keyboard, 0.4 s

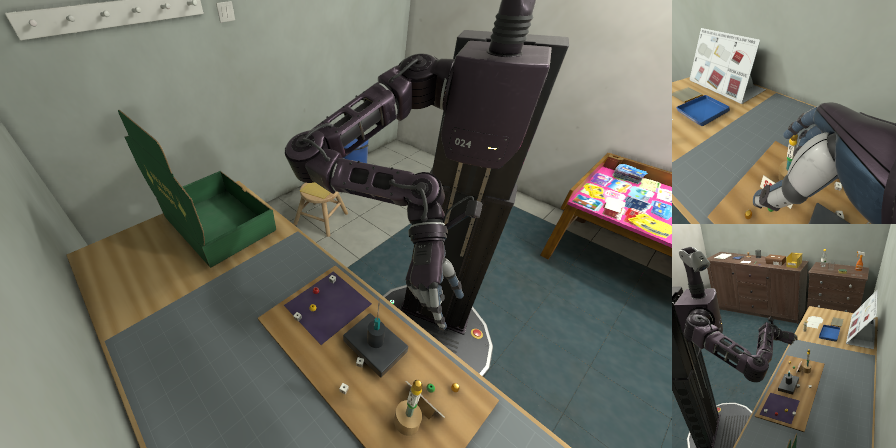R 182 481 339, 46 80 -38, -58 -5 -81, 45, tips 13 0 104, 13 78 105, 5 37 62, -9 33 56, -18 32 50. Base. Camera 727, -1 65 76, 100 2 0

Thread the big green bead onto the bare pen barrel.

> d1 f65 w1 k3 e15 l2 x26 thumb 0 12 0 index 0 -12 0
